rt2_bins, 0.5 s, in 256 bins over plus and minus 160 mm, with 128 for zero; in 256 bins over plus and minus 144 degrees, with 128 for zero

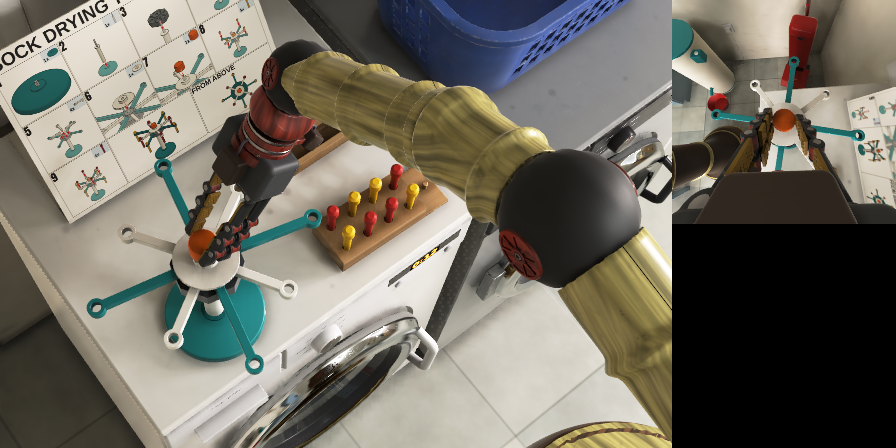R 658 -7 281, 12 49 -86, 97 -26 -1, 36. Base. Camera 253 343 1496, 22 -35 -91, -78 -62 5

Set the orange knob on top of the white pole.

0 128 128 125 128 128 128 205 128 128 128
